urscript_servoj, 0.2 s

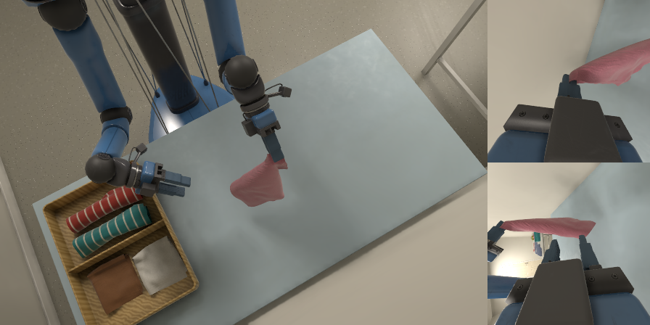R joints 15 21 114 57 -96 24, 598 -166 309, 53 72 -46, 9 -58 -81, 40. L joints -17 44 111 -13 -103 -82, 684 81 434, 79 -2 -61, -61 -1 -79, 2. Torso joints 672. Base. Camera 932 -107 1318, -29 12 -95, 49 87 -4
servoj([0.2692, 0.3729, 1.9901, 0.9891, -1.6757, 0.4241]) # right
rq_move(146) # right
servoj([-0.2967, 0.7642, 1.9375, -0.2237, -1.7998, -1.4285]) # left
rq_move(250) # left
set_torso([0.672])
set_base([0.000, 0.000, 0.0000])

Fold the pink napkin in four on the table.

servoj([0.2606, 0.3175, 2.0041, 0.9551, -1.6196, 0.3184]) # right
rq_move(154) # right
servoj([-0.3377, 0.7723, 1.9107, -0.3494, -1.7983, -1.5323]) # left
set_base([0.000, 0.000, -0.0003])
